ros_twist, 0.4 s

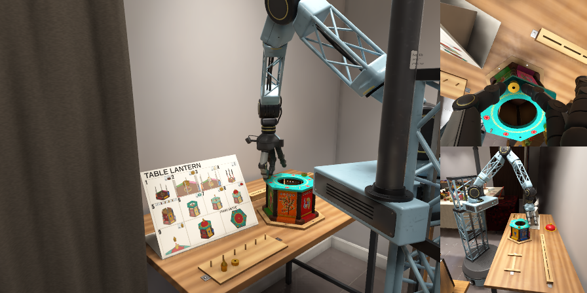R 621 165 981, 0 -1 -100, 70 -71 0, 30, tips 0 -28 176, 30 121 160, 0 26 178, -30 121 161. Base. Camera -551 699 1377, 94 -26 -21, -27 -96 -2

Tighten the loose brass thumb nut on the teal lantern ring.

twist: {linear: {x: 0.002, y: -0.002, z: -0.001}, angular: {x: 0.01, y: 0.00, z: 1.92}}
gripper: {position: 0.031}
thumb: {thumb_x: 0.000, thumb_y: 0.000, thumb_z: 0.000}
index: {index_x: 0.000, index_y: 0.001, index_z: -0.003}
middle: {middle_x: 0.000, middle_y: 0.000, middle_z: 0.000}
ring: {ring_x: 0.000, ring_y: 0.006, ring_z: -0.004}
cmd_vel: {linear: {x: 0.000, y: 0.000}, angular: {z: 0.000}}
